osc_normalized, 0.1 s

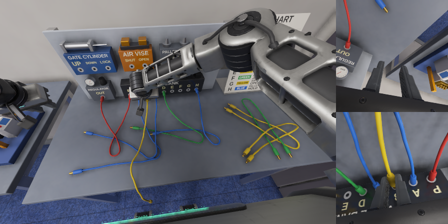R 549 39 78, 51 0 -86, 0 100 0, 13. L 449 380 178, 47 17 -87, -34 94 0, 30. Base. Head -7 52. Camera 115 -9 515, 61 -8 -79, -12 -99 0

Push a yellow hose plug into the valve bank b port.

[0.013, 0.006, -0.029, 0.000, 0.000, 0.000, 1.00, 0.000, 0.000, 0.000, 0.000, 0.000, 0.000, 0.45, 0.000, 0.000, 0.000, 0.000, 0.000]
